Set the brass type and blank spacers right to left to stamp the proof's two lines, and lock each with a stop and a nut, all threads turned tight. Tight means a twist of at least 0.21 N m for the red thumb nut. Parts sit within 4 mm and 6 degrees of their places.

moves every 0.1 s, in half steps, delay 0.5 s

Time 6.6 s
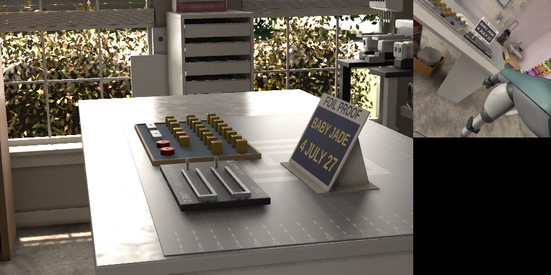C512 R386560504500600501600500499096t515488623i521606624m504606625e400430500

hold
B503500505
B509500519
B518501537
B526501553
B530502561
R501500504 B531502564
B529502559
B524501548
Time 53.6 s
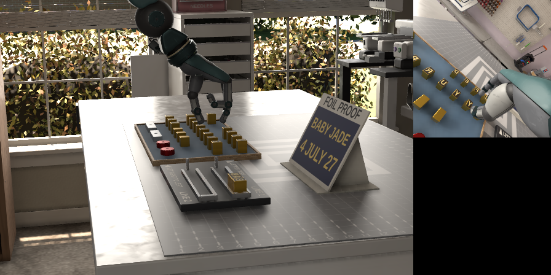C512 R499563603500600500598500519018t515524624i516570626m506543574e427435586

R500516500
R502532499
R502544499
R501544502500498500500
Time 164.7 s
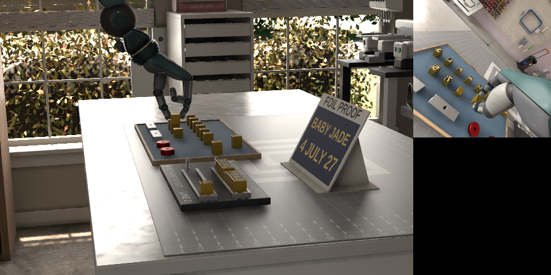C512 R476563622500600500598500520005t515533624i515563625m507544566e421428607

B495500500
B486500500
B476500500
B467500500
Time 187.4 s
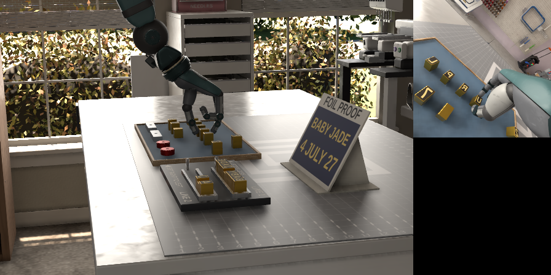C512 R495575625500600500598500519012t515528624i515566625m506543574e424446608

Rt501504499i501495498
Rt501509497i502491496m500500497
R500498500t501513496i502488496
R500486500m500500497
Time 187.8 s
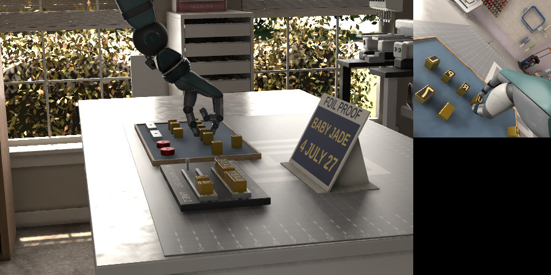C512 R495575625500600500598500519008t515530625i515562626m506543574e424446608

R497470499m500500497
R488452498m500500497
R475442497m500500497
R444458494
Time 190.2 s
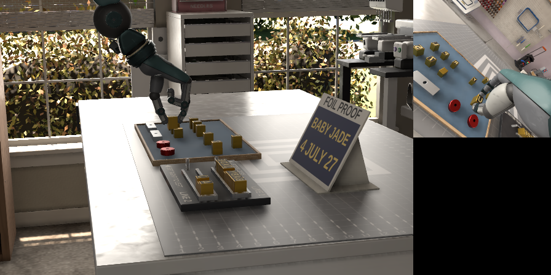C512 R481563594500600500598500520007t515531624i516561625m507545563e426427582

Rt502511497 B434500500
B439500500
B444500500
B451500500
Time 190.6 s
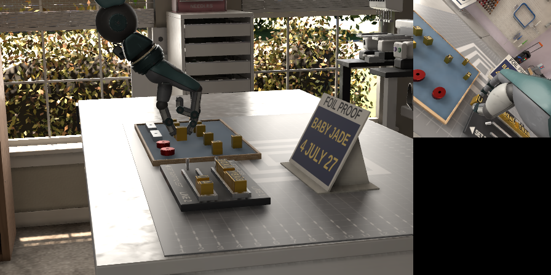C512 R486563568500600500598500520007t515531624i516561625m507545563e431427553

B459500499
B469500499
B478500500
B488500500
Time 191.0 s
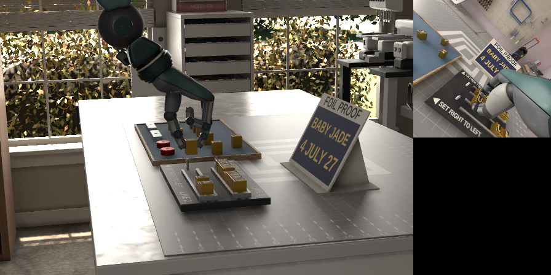C512 R492563539500600500598500520007t516531624i516561625m507545563e436427527

hold
hold
hold
hold
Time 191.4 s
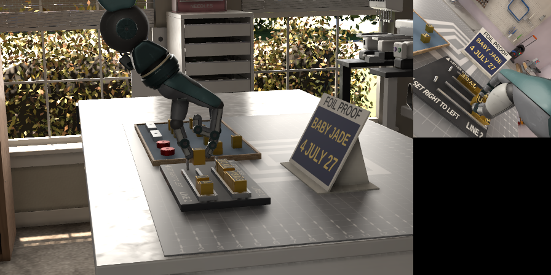C512 R494563527500600500598500519007t516531624i516561625m507545563e439427513

hold
R499508498
R499518498
R499530498
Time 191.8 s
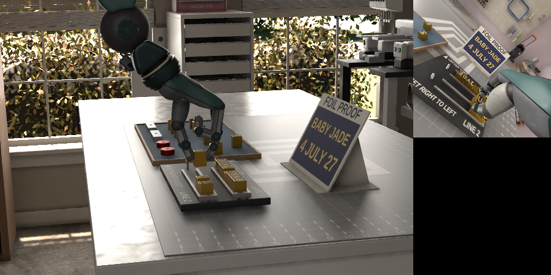C512 R494563527500600500598500519007t516531624i516561625m507545563e439427512

R499538498
R500532500
R500522500
R501512497
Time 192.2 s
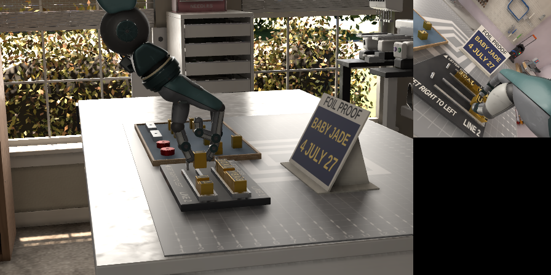C512 R494565526500600500598500519007t516531624i516561625m507545563e440429512

R500506496
R500502496
R499502498
hold
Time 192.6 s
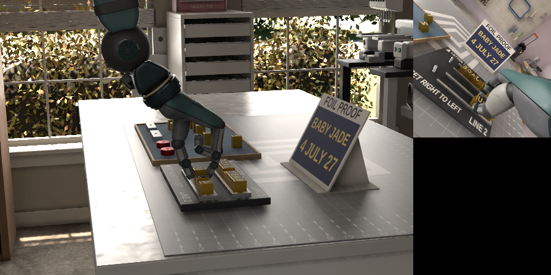C512 R494572526500600500598500519007t516531624i516561625m507545563e441435512

R500500500500500500500
hold
hold
R500500500t501506499i501494499
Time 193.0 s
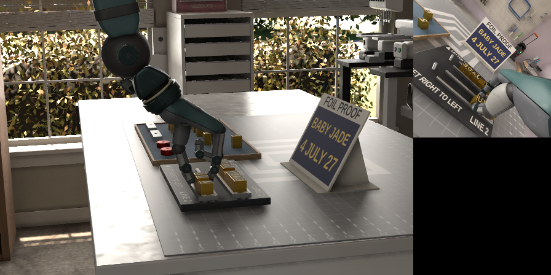C512 R494573525500600500598500519007t516531624i516561625m507545563e442436512

Rt499500500i500499500
Rt500498500i500502500
Rt500496500i500504500
Rt500495500i500506500m500500502
Rt500495500i500506500m500499507
Ri499504500m500498508
Rm500499507
Rm500500505
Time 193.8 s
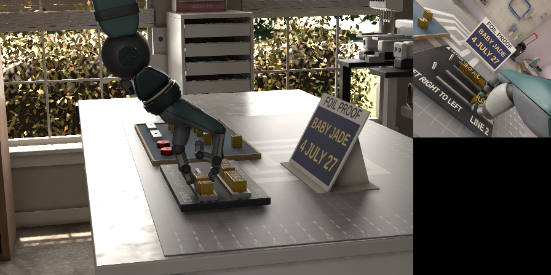C512 R494573525500600500598500519011t516529624i516564625m507545563e442436512

R501498502m500500502
R501490502m500501502
R498478501
R505466502
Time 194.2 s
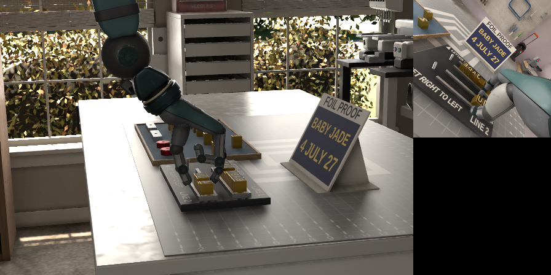C512 R494573525500600500598500519017t516524624i515569625m507543571e442436512

R519454503
R542458509
R569478516
R578494518
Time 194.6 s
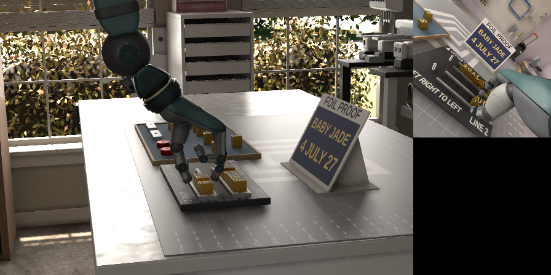C512 R494570526500600500598500519018t516524624i515570625m507544574e441434512

R571500515
R547500509
R519498505
hold
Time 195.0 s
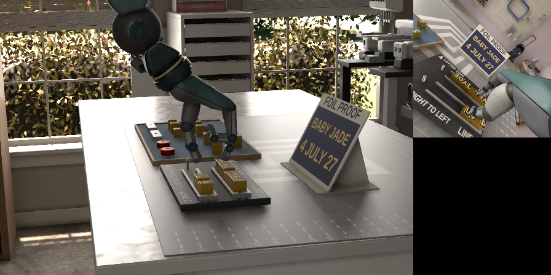C512 R505563528500600500598500519018t516524624i515570625m507544574e440430512

hold
hold
B502500500
B507500500
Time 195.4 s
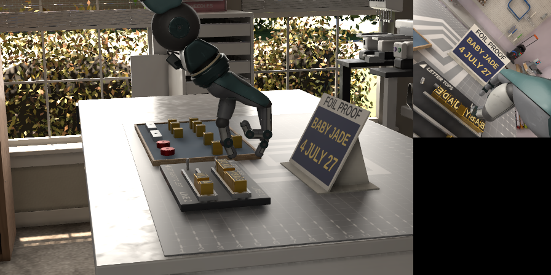C512 R513563530500600500598500519018t516524624i515570625m507544574e441435512

B515500500
R499500503 B524500500
B533500500
B540500500
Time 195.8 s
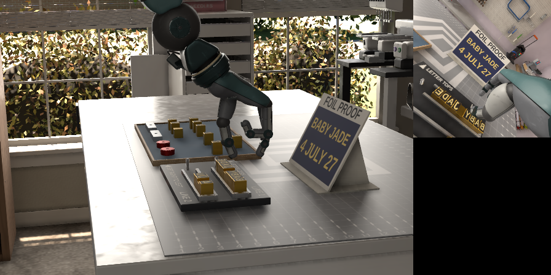C512 R513563530500600500598500519018t516524624i515570625m507544574e441435512

B546500500
B552500500
B558500500
B563500500
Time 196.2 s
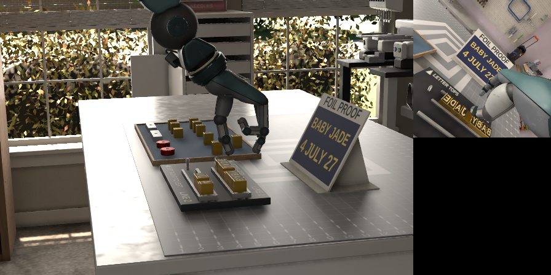C512 R511563541500600500598500519018t516524624i515570625m507544574e440435522

B566500500
B569500500
B571500500
B571500500
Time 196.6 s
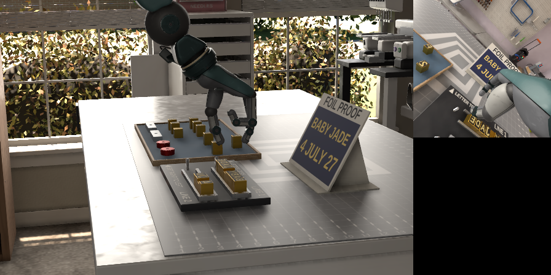C512 R507563561500600500598500519018t516524624i515570625m507544574e435435543

B571500500
B570500500
B568500500
B565500500
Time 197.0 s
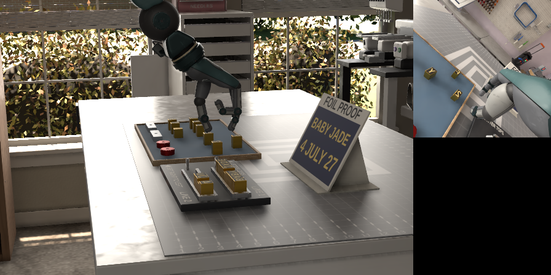C512 R501563594500600500598500519018t516524624i515570625m507544574e430435572

B561500500
B556500500
B551500500
B544500500
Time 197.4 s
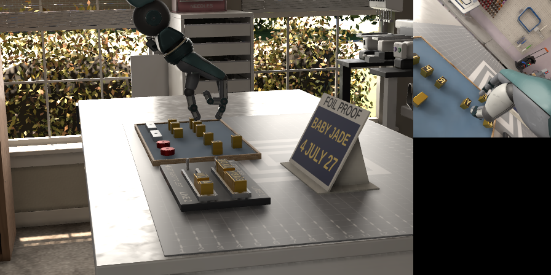C512 R496563620500600500598500519018t516524624i515570625m507544574e424435602

B537500500
B530500500
B522500500
B513500500
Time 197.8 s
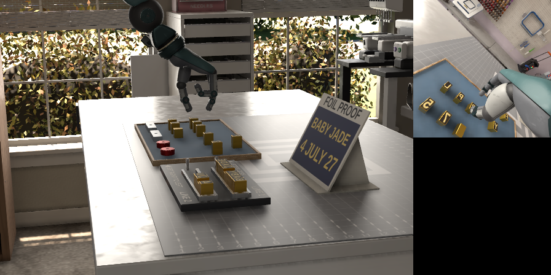C512 R491563644500600500598500519018t516524624i515570625m507544574e420435626

B505500500
hold
hold
hold
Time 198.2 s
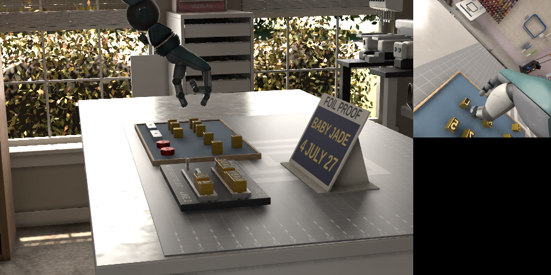C512 R489563657500600500598500519018t516524624i515570625m507544574e417435639

hold
hold
hold
R500516496
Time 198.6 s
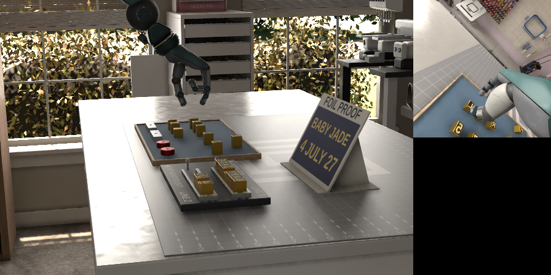C512 R489563658500600500598500519018t516524624i515570625m507544574e417435640

R502532495
R501544497
R502544499
R499534498t500504499i501495499
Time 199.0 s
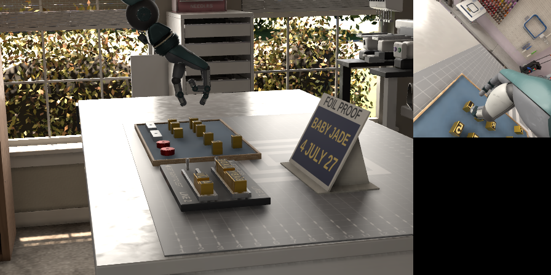C512 R489563658500600500598500519018t516524624i515570625m507544574e417435640

R497520499t500504500i500495500
R500510500
R500506500t500502501i500497501
Rt499503500i500495500
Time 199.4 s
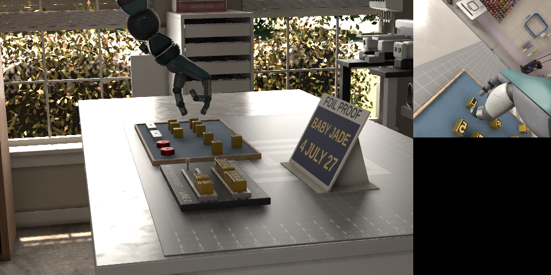C512 R489572657500600500598500519018t516524624i515570625m507544574e418442640

Rt499504500i500494500
Rt500504500i501494500
Rt500502500i500497499
Rt501507498i501493497m500500499
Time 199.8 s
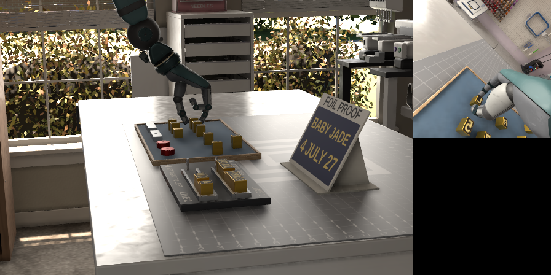C512 R489575657500600500598500519011t516528624i515564626m507544574e418445640

Rt502512496i502489495m500500497
R500498500t501513496i502488496
R500486500t501513496i502487496m500500497
R498470501m500500497
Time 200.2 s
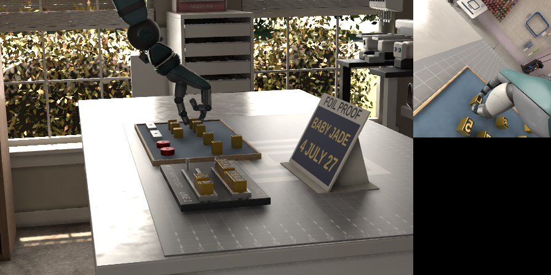C512 R489575657500600500598500519009t515529625i516561626m507544574e418445640

R489454500m500500497
R475444497m500500497
R446458494
R420480489m500500497
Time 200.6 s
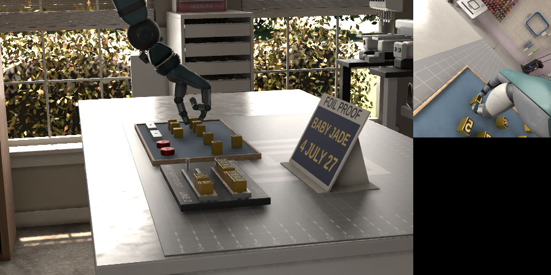C512 R489574657500600500598500519007t515530624i516560625m507544571e418444640

R418494490
R434498492501500502500m500500497
R462502496
Rm500501498
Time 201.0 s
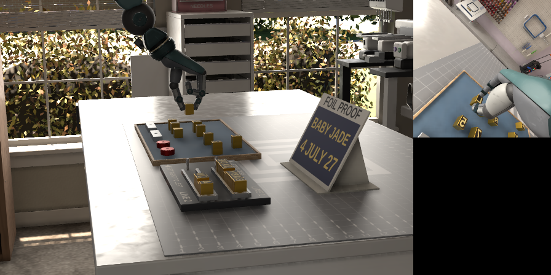C512 R483564657501600500598499519007t515531624i516560625m507544568e416433640

R500500500
hold
hold
B496500500
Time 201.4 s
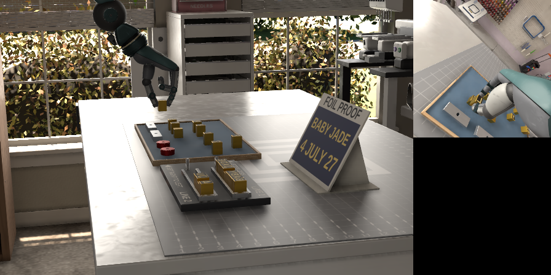C512 R469563655500600500598500519007t515530624i516560625m507544564e415427640

B488500500
B479500500
B471500500
B464500500
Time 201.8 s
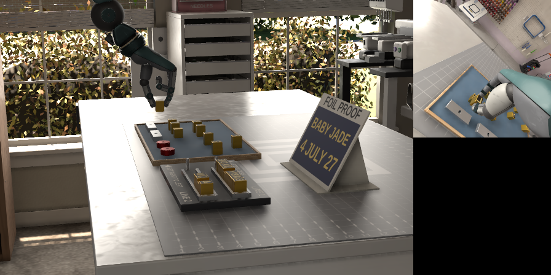C512 R469563655500600500598500519007t515530624i516560625m507545563e415427640

B456500500
B450500500
B444500500
B439500500
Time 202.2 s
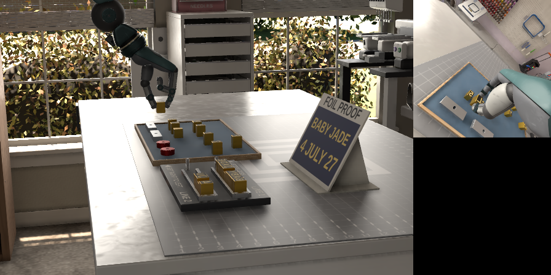C512 R471563645500600500598500519007t515530624i516560625m507545563e416427632

B435500499
B432500499
B430500500
B428500500
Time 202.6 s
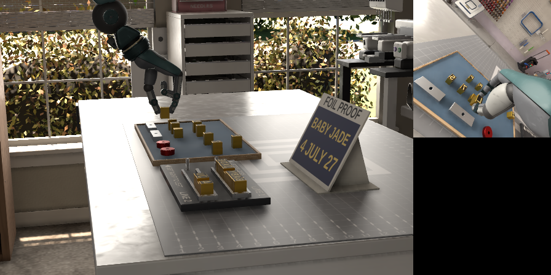C512 R475563626500600500598500519007t515530624i516560625m507545563e420427612

B428500500
B430500500
B432500500
B435500499
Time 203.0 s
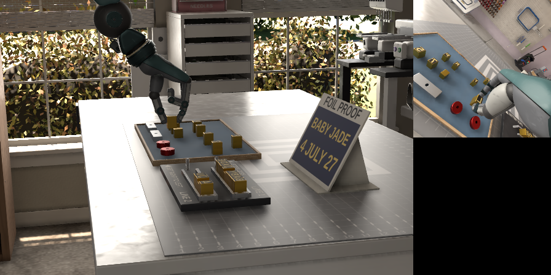C512 R480563598500600500598500519007t515530624i516560625m507545563e426427583

B439500499
B444500500
B450500500
B456500500
